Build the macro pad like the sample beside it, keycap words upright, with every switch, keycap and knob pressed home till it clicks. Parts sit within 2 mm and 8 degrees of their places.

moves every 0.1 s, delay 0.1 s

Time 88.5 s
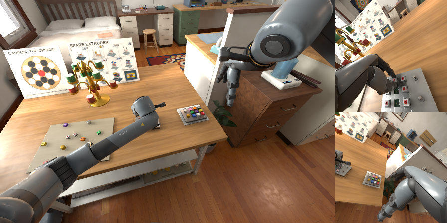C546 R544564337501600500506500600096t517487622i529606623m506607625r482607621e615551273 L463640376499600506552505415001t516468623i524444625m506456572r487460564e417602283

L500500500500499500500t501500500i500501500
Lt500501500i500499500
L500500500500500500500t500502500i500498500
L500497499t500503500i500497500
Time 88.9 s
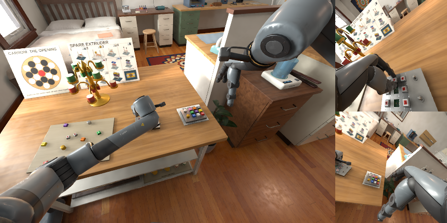C546 R544564337501600500506500600096t517487622i529606624m506607625r482607621e615551273 L463640376499600505553505415003t516469623i524442626m506456572r487460564e417602283

L500493499t500503500i500497500
L501491497500500499500t500503500i500494499m500500501r500500501
L502492493t500501500m500500502r500500502
L503496489499500499500m500500502
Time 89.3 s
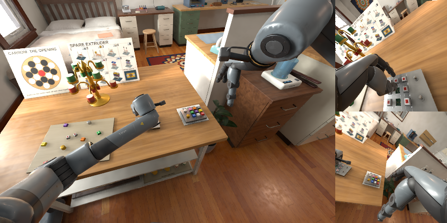C546 R544564337501600500506500600096t517487622i529606623m506607625r482607621e615551273 L464637374500600505553505415009t516472623i525437625m506456573r487460565e416603283

L504499488498500499500m500500502
L502505491
L501509497
L500511500
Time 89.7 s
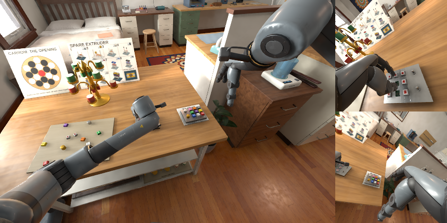C546 R544564337501600500506500600096t517487622i529606624m506607625r482607621e615551274 L465638371501600504553503415009t516472623i525436624m506456575r487460566e416604281

L500512500
L501512499i500499501
hold
Li500498502
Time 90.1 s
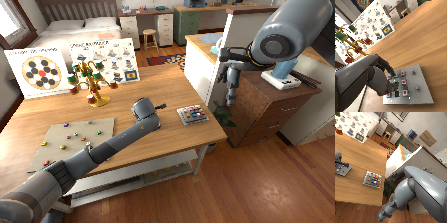C546 R544564337501600500506500600096t517487622i529606623m506607625r482607621e615551274 L465638372500600506553505415009t516472623i525438624m506456575r487460566e416604282

Li500497502
hold
Li500496501
hold
Li500496501
L501511499i500495502
L501505499
L500499500
